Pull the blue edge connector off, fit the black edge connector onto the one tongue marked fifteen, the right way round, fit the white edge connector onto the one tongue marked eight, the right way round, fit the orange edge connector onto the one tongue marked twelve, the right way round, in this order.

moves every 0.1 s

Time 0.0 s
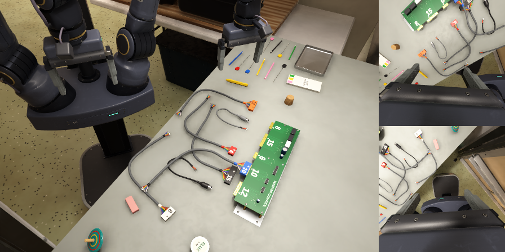C549 R442604372500600500405500468110e372546408 L539621419500600500406500467110e481547469

R498499501 L498499501500500500460
R493499502 L499502496500498500460
R485499503 L500507489500496500460
R471500504 L501515478500493500460
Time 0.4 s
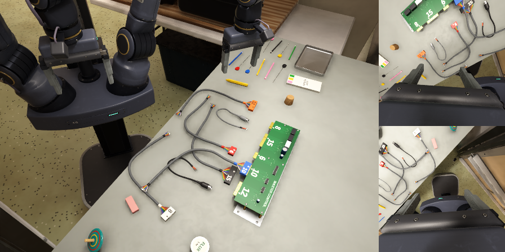C549 R438604372500600500405500468110e369545408 L540623416499600500407499463082e482548467

R458500505 L502523467500489499469
R449499507 L502529459500486499500
R446499508 L503531456499485500500
R450499508 L504530457499486500500
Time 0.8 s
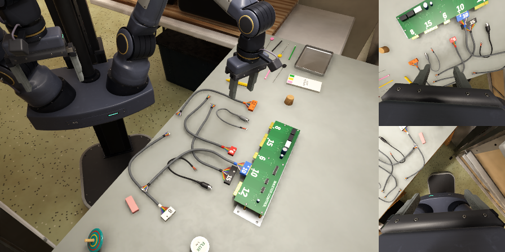C549 R417604375500600500405500468110e351544412 L541636399499600500416499446058e491551456

R455499507 L504530457500486499500
R464499505 L504531456500485499500
R474500504 L504531456499485500500
R486500502 L504530458499486500500
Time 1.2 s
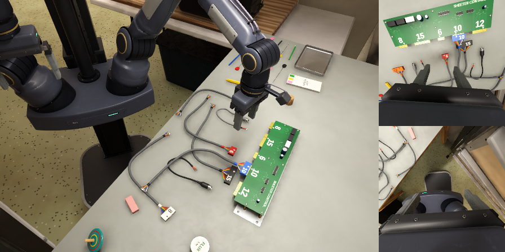C549 R405604377500600500405500468110e337546415 L543649380499600500429500429058e500559440

R494499502 L504530458499486499500
L504529459499486499500
L503525464499487499500
L502519472500490500500
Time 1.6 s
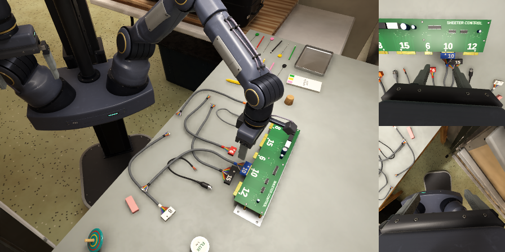C549 R404604377500600500405500468110e336546416 L545661364500600500444500417058e504569424

L501513480500493500500
L501507491
L500502497499499499500
hold
